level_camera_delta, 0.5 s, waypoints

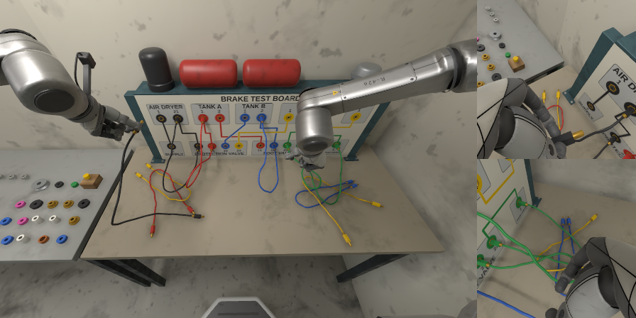R 195 461 422, -36 83 43, 92 39 1, 12, tips 16 31 123, 18 71 124, 7 47 80, -11 44 71. L -296 334 424, 56 73 40, 83 -48 -29, 0, tips 18 -39 123, 19 -62 124, 7 -48 68, -11 -46 60. Base. Head -1 47. Camera 704, 0 73 68, 100 0 0

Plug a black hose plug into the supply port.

R500500500500500500501t500500500i501500500m500500500r500500499 L474612558492487504501t502478490i504522487m500501501r500500500
